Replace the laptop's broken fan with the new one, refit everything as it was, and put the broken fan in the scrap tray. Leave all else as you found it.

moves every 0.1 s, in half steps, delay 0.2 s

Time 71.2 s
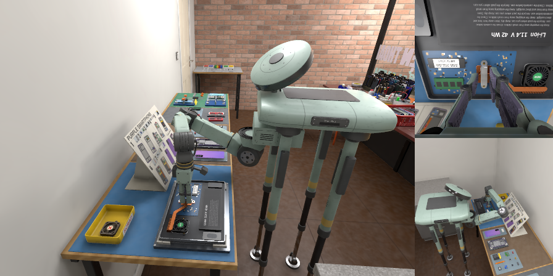C526 R477652424500600500493500400024e471605514

R500500500500500500477
hold
hold
hold
hold
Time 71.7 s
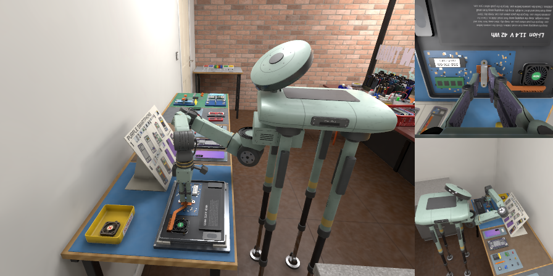C526 R477651424500600500493500400015e471604514

hold
hold
R500504500
R500510500
R500514500
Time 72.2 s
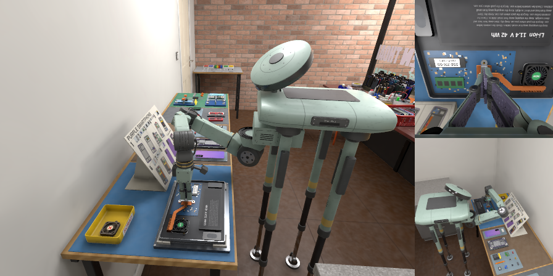C526 R477652424500600500493500400000e471604514

R500514500
R498514500
R498520500
R498526500
R500530500
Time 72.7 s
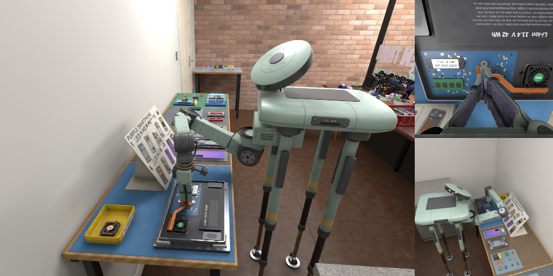C526 R477653424500600499493499400000e471605514

R498530500
R498532500
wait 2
R498524500
R498514500
R498500500
R500488500502504500509
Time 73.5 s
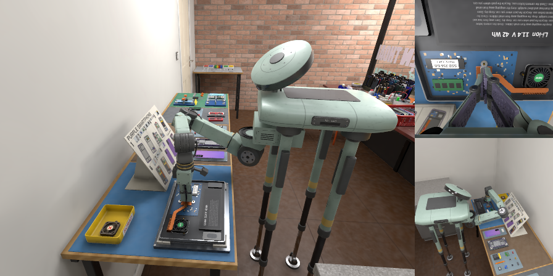C526 R477654424499600499493499400000e471606514

R500484500500514500500
R500486500500524500515
R500494500500536500500
R500498500500546500525e504490502
R500498500500554500500e502496502
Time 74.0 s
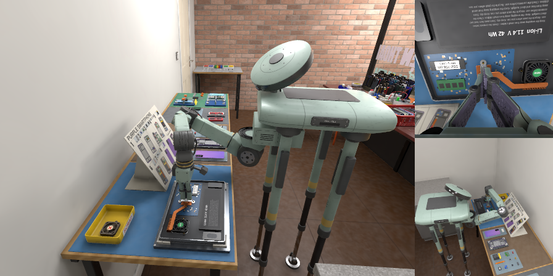C526 R477651424500600500483500401000e472603514

R500498500500558500536e494512498
R500500500500558500500
R500500500500558500532
R500500500500558500500e502496500
R500500500500558500525e492514498
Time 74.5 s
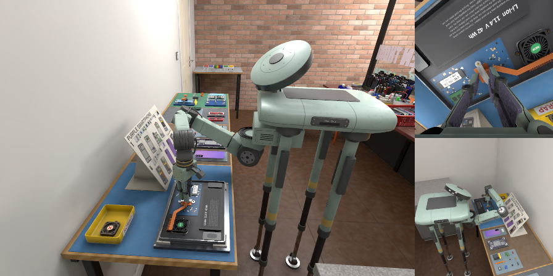C526 R477651424500600500439500421024e472602514

R500502500500558500500
R500502500500558500517e502494502
R500502500500558500500e502498502
R500502500500556500514e492516498
R500502500500550500500
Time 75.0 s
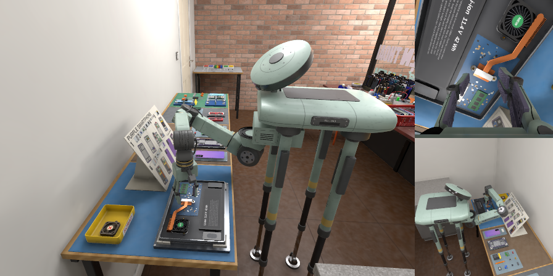C526 R477651424500600500407500464061e473601514

R500504500500540500505
R500510500500528500500
R500514500500516500500
R500518500500508500500e496510502
R500520500
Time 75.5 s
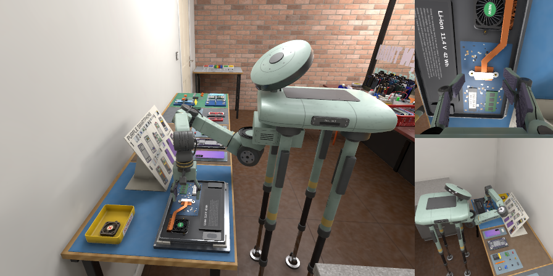C526 R477652424500600500400500504077e473601514

R500516500
R500510500
hold
R500502500500500500479
hold
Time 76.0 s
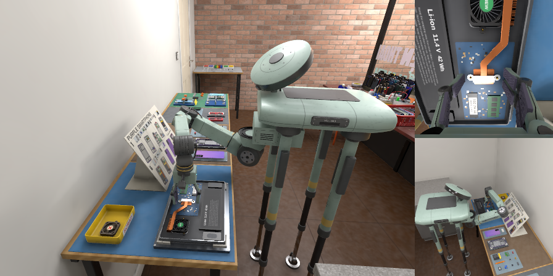C526 R477656424500600500400500508077e472603514

hold
hold
hold
hold
hold
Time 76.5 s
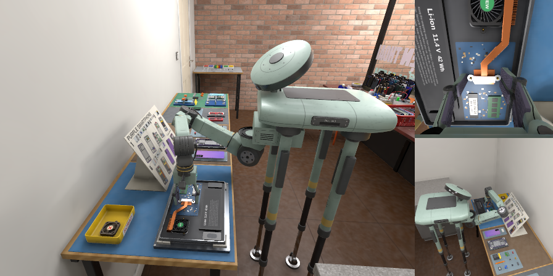C526 R477656424500600500400500508066e472603514

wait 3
R500498500
hold
R500496500
R498494500
hold
hold
R500494500
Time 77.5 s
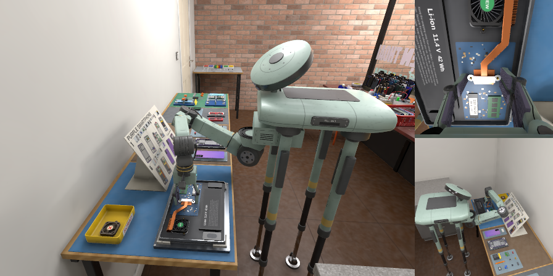C526 R477656424500600500400500507065e472603514

hold
hold
R500498500
R500500500498500502512
hold
R500500500500500500500
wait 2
R500492500
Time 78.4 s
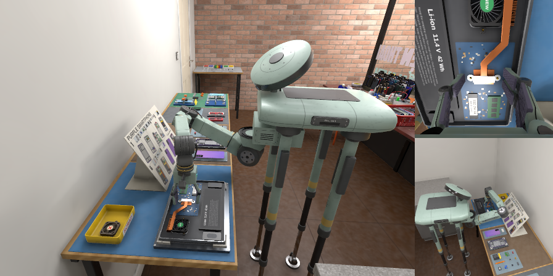C526 R477656424500600499400500507078e472603514

R500478500
R502458500
R508444500500500500505
R526436498
R544436498500500500510e506478484
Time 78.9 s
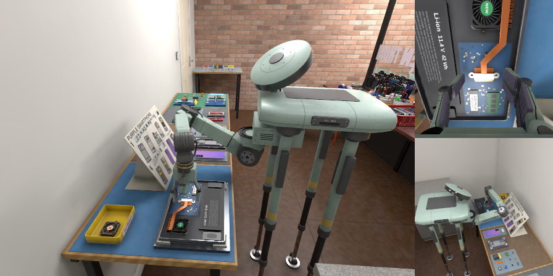C526 R477651424500600500400500507078e473601514

R554446496e502484482
R552462496e506482484
R540474498e508482488
R526484500
R514492500
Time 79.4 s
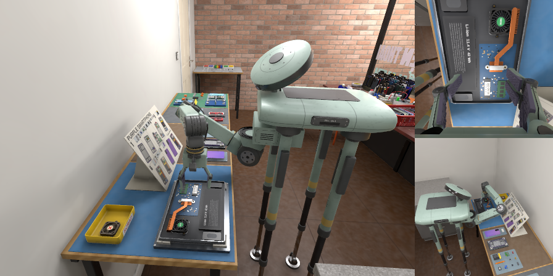C526 R488636423499600499400499507088e475595511

R508496498500500498503
hold
hold
R500500500
hold
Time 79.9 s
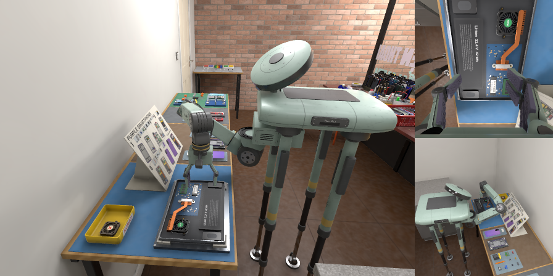C526 R492634423500600499400500507091e476593510

hold
hold
hold
hold
hold
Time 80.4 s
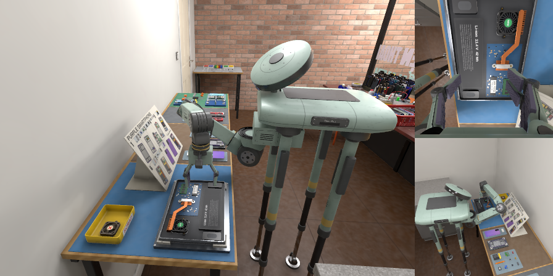C526 R492634423500600499400500507091e476593510

hold
hold
hold
hold
hold
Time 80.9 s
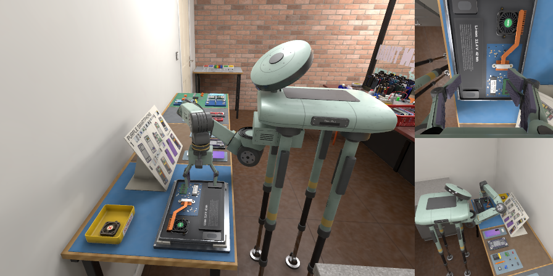C526 R492634423500600499400500507091e476593510

done
